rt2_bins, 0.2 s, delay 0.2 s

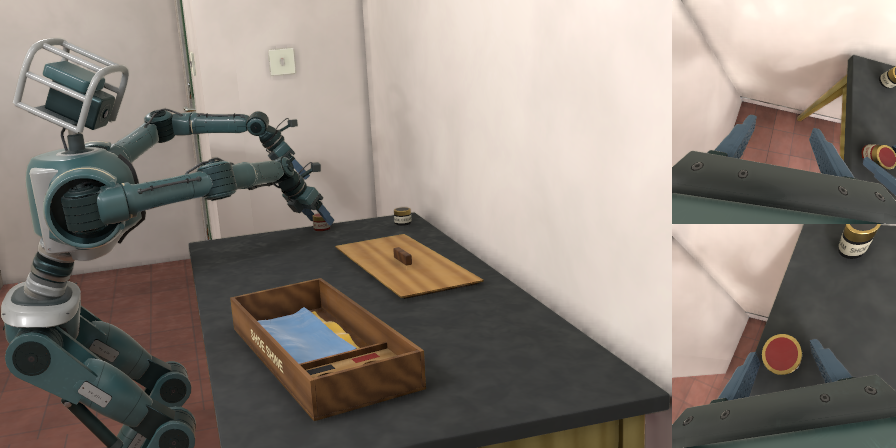R 645 152 34, 54 28 -80, 47 -88 0, 71. L 646 391 125, 59 0 -80, 0 -100 0, 75. Base. Camera 237 -2012 605, 20 95 -26, 97 -23 -8

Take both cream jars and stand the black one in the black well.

0 128 128 128 128 128 128 167 128 128 128 128 128 128 81 128 128 128
